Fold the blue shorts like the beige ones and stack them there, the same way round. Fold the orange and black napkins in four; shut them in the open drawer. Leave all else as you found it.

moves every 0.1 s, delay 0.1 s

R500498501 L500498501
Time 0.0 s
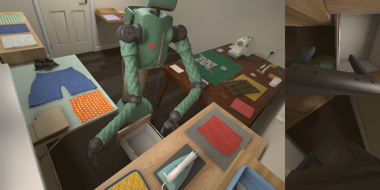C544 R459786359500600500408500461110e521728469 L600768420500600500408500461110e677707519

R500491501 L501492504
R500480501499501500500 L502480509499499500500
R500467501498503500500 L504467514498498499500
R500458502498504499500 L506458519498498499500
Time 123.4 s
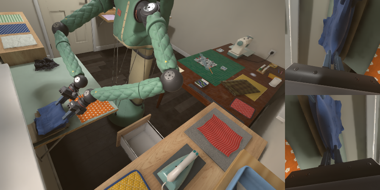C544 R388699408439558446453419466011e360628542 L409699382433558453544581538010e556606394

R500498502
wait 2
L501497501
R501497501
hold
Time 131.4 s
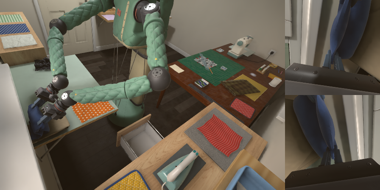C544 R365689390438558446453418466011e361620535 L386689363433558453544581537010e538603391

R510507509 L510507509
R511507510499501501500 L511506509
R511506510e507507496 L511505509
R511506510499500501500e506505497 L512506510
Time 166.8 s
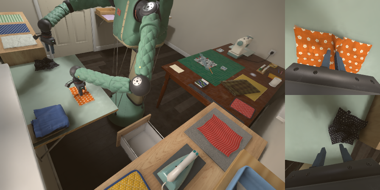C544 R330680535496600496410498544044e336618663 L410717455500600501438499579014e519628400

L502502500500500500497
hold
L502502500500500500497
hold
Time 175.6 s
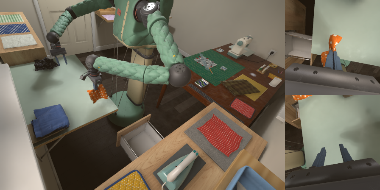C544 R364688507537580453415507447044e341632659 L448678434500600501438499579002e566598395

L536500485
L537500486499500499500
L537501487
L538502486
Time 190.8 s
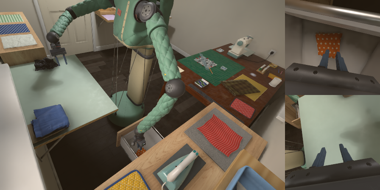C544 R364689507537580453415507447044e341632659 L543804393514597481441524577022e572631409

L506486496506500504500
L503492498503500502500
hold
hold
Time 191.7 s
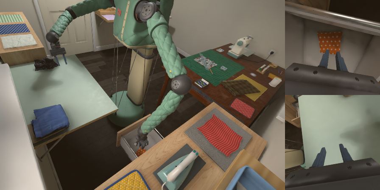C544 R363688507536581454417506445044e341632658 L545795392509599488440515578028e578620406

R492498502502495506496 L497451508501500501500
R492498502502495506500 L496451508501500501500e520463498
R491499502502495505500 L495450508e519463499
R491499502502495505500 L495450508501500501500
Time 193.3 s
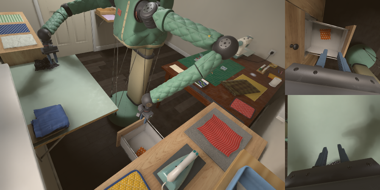C544 R345688510521594474441491420033e335624650 L535713403501600499438502579033e619565421

R487499505502493504500 L483473514
R487499504502493504500 L477473516
R487499504502493504500 L471475518501499500500
R487499504502493503500 L467476520
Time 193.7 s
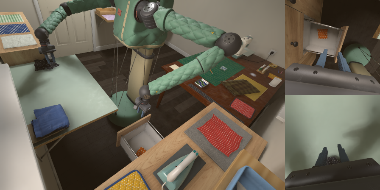C544 R339688511517596479451490414033e333622648 L527701408500600499438500578033e621562424

R487499505502492503500 L461477522500499500500
R487498505502492504500 L458477523
R487498505502493504500 L455479524500499500500
R487498504502493504500 L454480525
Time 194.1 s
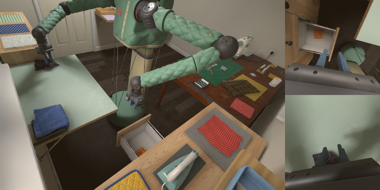C544 R334688512514598484461490408033e332620647 L511692417500600500437500577033e617566419

R488499504502492504500 L451483527500499501500
R488499504502492504500e496494491 L452485527
R488499504502493504500 L452487527500499500500
R488498504502493504500 L453490527500499500500
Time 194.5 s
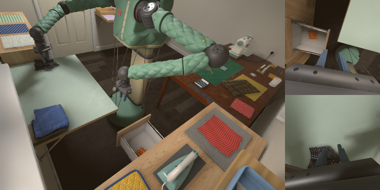C544 R328689513511599488472491404033e331618645 L491685426500600500435500576033e605576411

R489499504502493503500 L455493527500499500500e450529476
R489499503502493503500 L458496527500499500500e448526478
R490499503501494502500 L458497526500499500500e446526480
R491499503501495502500 L463499524500498500500e451524484
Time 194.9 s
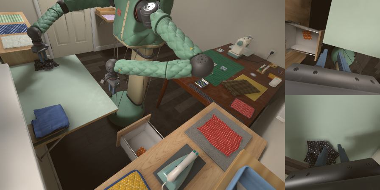C544 R323689514507599492482493402033e330616644 L472682437500600500434500575033e586587401

R494498503500497501500 L477498516
hold
hold
hold
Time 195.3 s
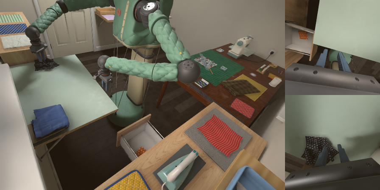C544 R320689514506600493487493401033e330615643 L461682443500600500433500574033e574593397

hold
hold
R499500501
R499500501 L500500501
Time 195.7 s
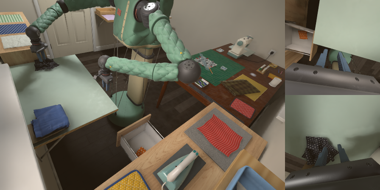C544 R321688515506600493487493401033e330615644 L462682443500600500433500574033e574593397

hold
hold
hold
R496498502501498501500 L484498513
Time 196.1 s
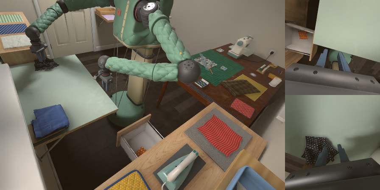C544 R320689514506600493487493401033e330615644 L462682443500600500433500574033e574593397

R492498503502495501500 L467497524
R490500503502494501500 L458498528
R489501502501495501500 L457499528500499500500e442523492
R490500502501495502500 L458498528500498501500e442521495
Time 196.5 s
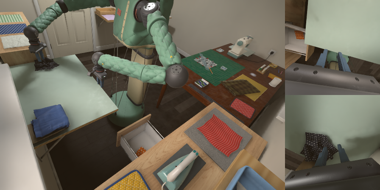C544 R317689515505600495494496400033e329614642 L449682452500600500433500574033e560600394

R491498503501495502500 L460497528e442520498
R492498503501495501500 L460498529499499500500e440520500
R491500503501495501500 L461499528500498500500e441519504
R491501502501494501500 L460498529e442518506
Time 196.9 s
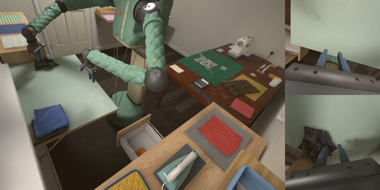C544 R313689515503600497501497400033e329613641 L431682463500600500431500573033e537608392

R492501502501494501500 L460499528500498501500e445517508
R492500501501495501500 L460499529e444516511
R492500502501495502500 L462499529500499500500e446514513
R494500502500495502500 L463499529500499500500e447512514
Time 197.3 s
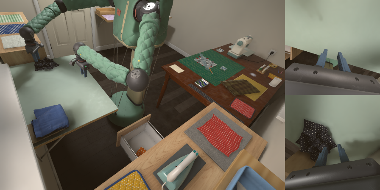C544 R309690516502600499509499400033e328613640 L414682474500600500429500571033e514614395

R495499502500495501500 L462498530500498501500
R495499502501495501500 L463498529500498501500
R495499501501495501500 L463498530500498500500
R496500501501495501500 L464499529500498500500
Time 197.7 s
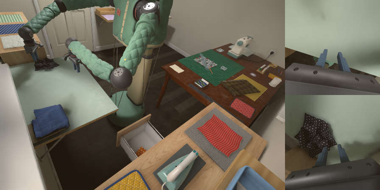C544 R306691517500600500517500401033e328612640 L397682487500600500428500569033e493619401

R496500501500496501500 L464500530500497501500e454509523
R497499501500496500500 L464501531500497501500e454507525
R497499502500496500500 L464501532500497501500e455507527
R497500502500496500500 L465503532500497500500
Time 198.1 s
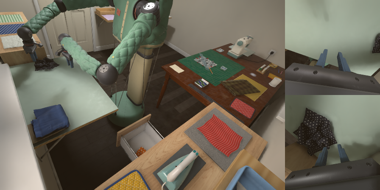C544 R304691517500600500523500403033e328612640 L381682500500600500425500566033e473623411

R497500502500496500500 L465504533500497500500
R497500502500496500500 L464505534500497501500
R497500502500496501500 L464505533500496501500e462509534
R498500501500496501500 L465506533500496501500e463506534
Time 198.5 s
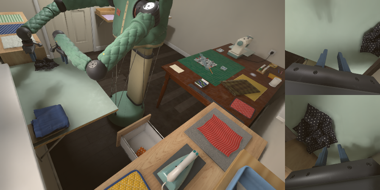C544 R302692518500600500528500404033e328611640 L365685513500600500422501562033e456627423

R498500501500496500500 L466507532500497501500e465506535
R498500501500496500500 L466508532500497501500e466507538
R499501501500496500500 L467508530500497501500e469506538
R500502500500496500500 L467509530500497501500e470506539
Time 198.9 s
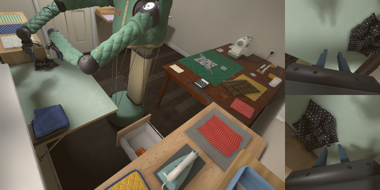C544 R300693519500600500534500406033e328611640 L350689527500600500419500558033e442629437

R501503500500496500500 L469511529500497501500e472506539
R501506500 L470515527500496501500e474507540
R501509500 L471518525500495501500e478508540
R502510500 L477518519500496500500e483509535
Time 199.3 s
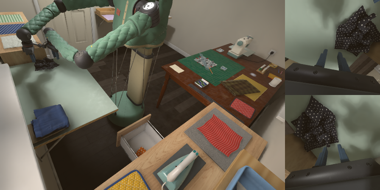C544 R300696519500600500538500408033e328612639 L335695539500600499416500554033e430631452

R502508499 L485515513500497500500e488507527
R502505499 L493508506
L499502502
hold
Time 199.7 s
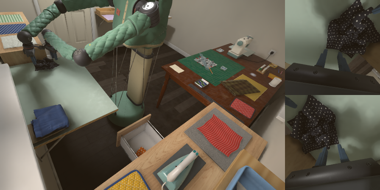C544 R300700519500600500538500408033e328614639 L329700543500600499414501551033e426634462

R501498500500499500500
hold
hold
hold
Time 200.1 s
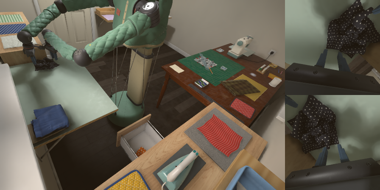C544 R300700519500600500539500408033e328614639 L329700543500600499414500551033e426634462

hold
R503497499 L502497500
R504497499 L503497499
hold
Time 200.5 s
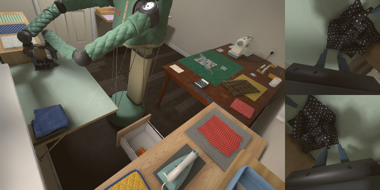C544 R300699519500600500539500408033e328614639 L329700543500600499414500551033e426634462

R502498500
hold
hold
R500502497500500501492 L502502497501499501492
R499506494500499501500 L503505494501497501500
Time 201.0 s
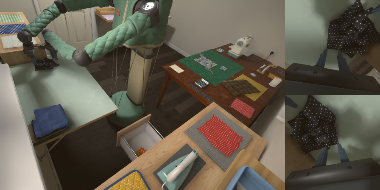C544 R300699519500600500539500408033e328614639 L330700543500600499414500551033e426634461

R499511491500498500500 L503510491500496500500
R499514491500498500500 L502512492500495500500
R499517494 L502515494500495500500
R500517498500499501500 L501515497
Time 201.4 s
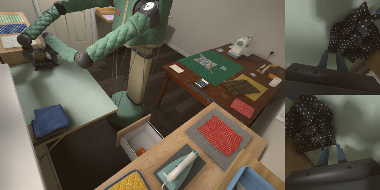C544 R299705515500600500541500409025e329616635 L330705540500600500411500545025e428637460

R500516500 L501516500500499500500
R500516501 L502516500e499506509
R500513502 L502514500e498504508
R500510502 L501509500
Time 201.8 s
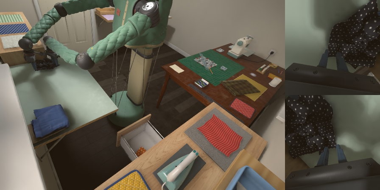C544 R299713515499600500542500409025e330620633 L330713540500600500410500544025e429640462

R500504501 L501504500
hold
hold
hold
L501499500
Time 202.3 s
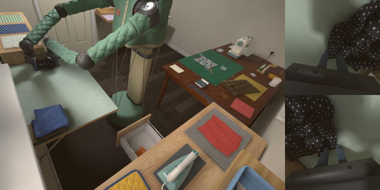C544 R298715516499600500542500409025e330621633 L330715540500600500410500544025e429640462

R501500500 L501501500
R501501500 L502502500
R502502500 L502501500
R502501500 L501501500
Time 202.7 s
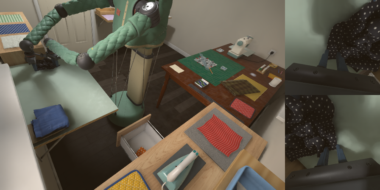C544 R298716516499600500542500409025e330621632 L330716540500600500410500544025e430641463

R502501500 L501501500
R501501500 L502501500
R501502500 L502501500
R501502500
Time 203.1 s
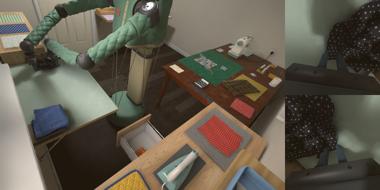C544 R298717516499600500542500409025e330622632 L330717540500600500410500544025e430641463

L501502500
hold
hold
R501502500500500500497 L502502500500500500497
L502501500
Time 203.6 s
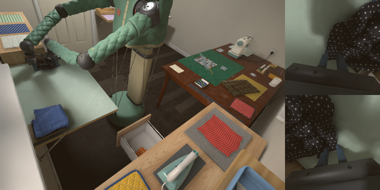C544 R298717516499600500542500409025e330622632 L330717540499600500410499544025e430641463

L502501500500500500497
R502501500500500500497
L502501500500500499497
R502501500500500500497
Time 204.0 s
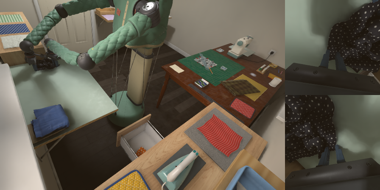C544 R298717516500600500542500409020e330622632 L330717540499600500410499544019e430642463

L502501500500500500497
R502501500500500500497
L502501499500499499497
R502501500500500500497
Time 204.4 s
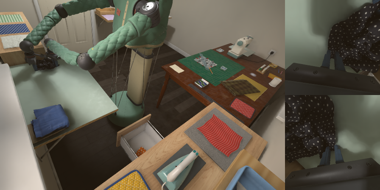C544 R298717515500600500542500409015e330622632 L330717540499600500410499544014e430642463

L502502500500500500497
R501501501500500500497
L502501500500500500497
R502502500500500500497 L502501500500500499500
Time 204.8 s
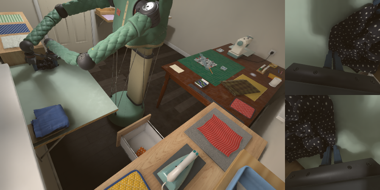C544 R298717515500600500542500409009e330622632 L330717540499600500410499543006e430642463

hold
R502501501501500500497
hold
hold
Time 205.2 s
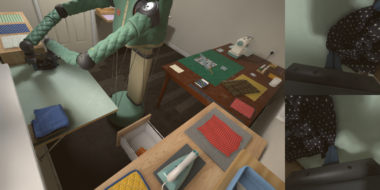C544 R298717516500600500542500409000e330622632 L330717540499600500410499543002e430642463

R501502500
hold
hold
R502501500
L502502500
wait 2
R502496501
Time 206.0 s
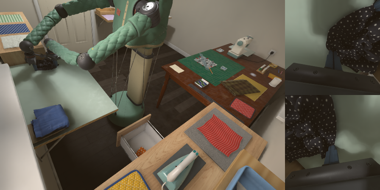C544 R298717515500600500542500409000e330622632 L330717540499600500410499543002e430642463

R502490501
R501485500499500500500
R501485500
R502490501
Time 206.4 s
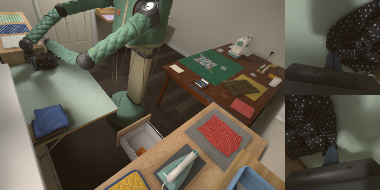C544 R298713516500600500542500409000e330621633 L330717540500600500410499543002e430642463

hold
R501498500
hold
hold
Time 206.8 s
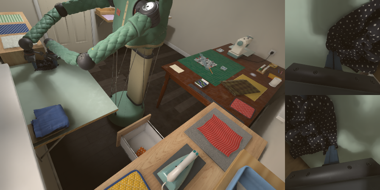C544 R298712516500600500542500409000e330620634 L330717540499600500410499543002e430642463

hold
R502496500500504500540 L503501500499500501497
R503494499500508500500 L503500500499500501504
R504492498500511501500 L503499500498500502500
R504490498500514501500 L503497500497500503500
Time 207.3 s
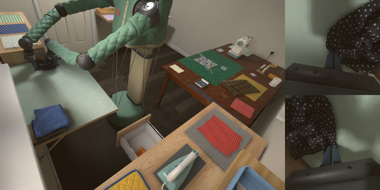C544 R299711516500600500537500407017e330620634 L330717540498600500410499543002e430642463

R504490499500515500500 L503496500497500503500
R504491499500515500500 L502495500498500503500
R504492499501515500500 L502496500498500504500
R504492499500515500500 L502496500497500504500
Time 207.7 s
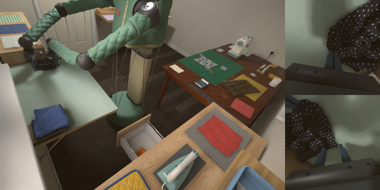C544 R300708515500600500517500401040e330620635 L331716540495600496410497544002e430641462

R504493499500515500500 L502496500497500503500
R504494500500515500500 L501496500497500503500
R504495500500515500500e500502493 L502497500497499503500
R503496500500515500500 L502497500497500504500
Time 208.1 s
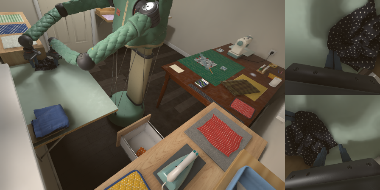C544 R301705515500600500495500400040e330621635 L331715540490599492410494544002e430640461

R503496500500515500500 L502496500498500504500
R504498500500514500500 L502497500498500503500
R503498501500514500500 L502497500498500502500
R503499501500515500500 L502497501498500503500
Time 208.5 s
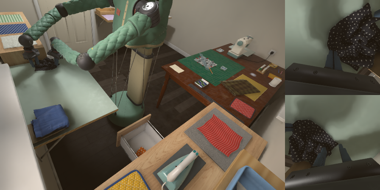C544 R302705515500600500474500404040e331621635 L331714540485598488410492544002e430640460

R503499501500515500500 L502498501498500503500
R503499501500515500500 L502498501498500502500
R502498501500515500500 L502497500498500502500
R503499502500515500500 L502497500498500503500
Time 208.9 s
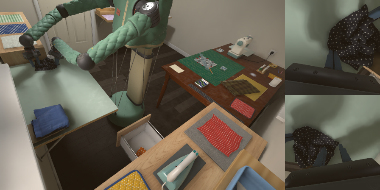C544 R302705516500600500453500412040e331623636 L331714540482597485411490544002e430640460

R503500502500515500500 L502498500498500503500
R503501502501514501500 Le496498504
R502500501501512501500 L501498500499500502500
R502500501500508500500
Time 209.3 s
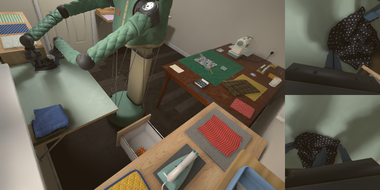C544 R303705516500600500435500424040e332624637 L332713540478596483411488544002e430639460

R501499501500504500500 L502499500
hold
hold
hold
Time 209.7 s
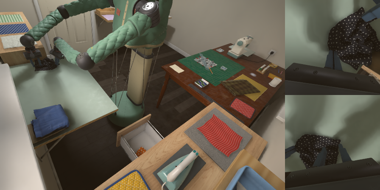C544 R303706517500600501429500429040e332625637 L332713540477596482411487544002e430639460

R502504499499503500500
R503510499499507500500e501506491
R503514500500508500500
R502513500500508500500
R502514501500508500500
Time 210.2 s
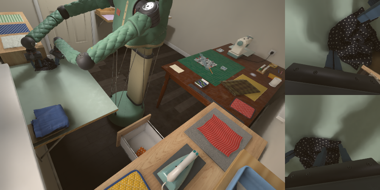C544 R303710516500600500424500435040e333626637 L332713540477596482411487544002e430639460

R502512500500508500500
R502506500
R502501500
hold
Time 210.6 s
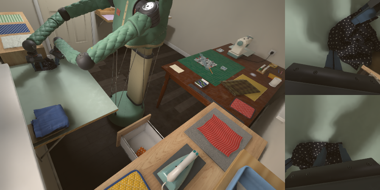C544 R303715517500600500418500443040e334629636 L332713540477596482411487544002e430639460

hold
R501499500
R501501500
R502502500
R502502500
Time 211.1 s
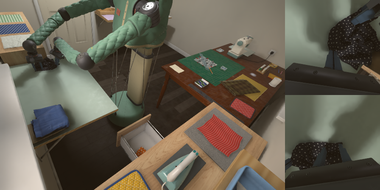C544 R303716517500600500418500443040e334629636 L332713540477596482411487544002e430639460

R501501500
R501502500
R501502500
R502503500
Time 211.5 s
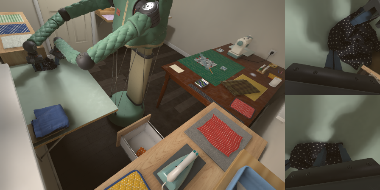C544 R303717517500600500418500443040e334630636 L332713540477596482411487544002e430639460

hold
R502502500
hold
hold
hold
